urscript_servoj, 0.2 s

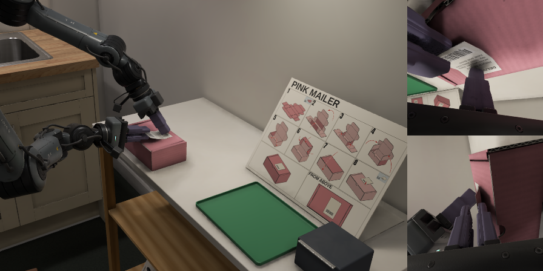R joints 18 -6 -56 63 58 -16 -74, 607 -2 90, 97 -13 -21, -21 3 -98, 12. L joints 80 6 -118 51 -28 10 93, 676 -12 85, 32 -42 -85, 80 61 0, 0. Torso joints 586. Base. Camera -128 -1024 726, 62 64 -46, 73 -68 3
servoj([0.3116, -0.1105, -0.9755, 1.0995, 1.0122, -0.2800, -1.2873]) # right
rq_move(222) # right
servoj([1.4032, 0.1057, -2.0652, 0.8932, -0.4928, 0.1709, 1.6273]) # left
rq_move(255) # left
set_torso([0.586])
set_base([0.000, 0.000, 0.0000])

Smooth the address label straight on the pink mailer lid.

servoj([0.2531, -0.0888, -1.0112, 1.1982, 1.0692, -0.2861, -1.3416]) # right
rq_move(173) # right
servoj([1.4047, 0.1103, -2.0636, 0.9033, -0.4945, 0.1643, 1.6286]) # left
set_base([0.000, 0.000, -0.0002])
